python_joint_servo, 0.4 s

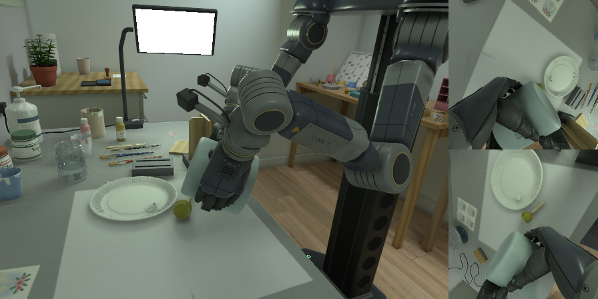R joints 2 31 -47 96 19 -76 158, 509 105 923, 46 84 -28, 17 -39 -90, 96, tips 15 -13 123, 21 108 123, 4 110 124, -13 109 121, -28 99 105. L joints 29 45 -23 72 52 -108 70, 535 175 930, -23 -89 -40, -44 -28 86, 96, tips 15 12 123, 21 -109 123, 4 -110 125, -13 -109 121, -28 -100 104. Torso joints 576. Base. Camera 719 692 1196, -35 -86 -37, -93 36 5
right.servo_j([0.041, 0.537, -0.818, 1.676, 0.327, -1.330, 2.749])
right.gripper.move(0.096)
right.move_thumb(0.015, -0.013, 0.123)
right.move_index(0.021, 0.108, 0.123)
right.move_middle(0.004, 0.110, 0.124)
right.move_ring(-0.013, 0.109, 0.121)
right.move_little(-0.028, 0.099, 0.105)
left.servo_j([0.506, 0.779, -0.397, 1.261, 0.910, -1.879, 1.215])
left.gripper.move(0.096)
left.move_thumb(0.015, 0.012, 0.123)
left.move_index(0.021, -0.109, 0.123)
left.move_middle(0.004, -0.110, 0.125)
left.move_ring(-0.013, -0.109, 0.121)
left.move_little(-0.028, -0.100, 0.104)
torso.move(0.576)
base.move(0.000, 0.000, 0.000)

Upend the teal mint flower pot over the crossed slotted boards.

right.servo_j([0.209, 0.326, -0.917, 2.003, -0.016, -1.339, 2.646])
right.gripper.move(0.092)
right.move_thumb(0.015, -0.006, 0.125)
right.move_index(0.020, 0.098, 0.127)
right.move_middle(0.004, 0.104, 0.126)
right.move_ring(-0.012, 0.106, 0.122)
left.servo_j([0.438, 0.651, -0.372, 1.577, 0.972, -1.773, 1.217])
left.gripper.move(0.091)
left.move_thumb(0.016, 0.007, 0.125)
left.move_index(0.021, -0.101, 0.126)
left.move_middle(0.004, -0.104, 0.126)
left.move_ring(-0.012, -0.104, 0.122)
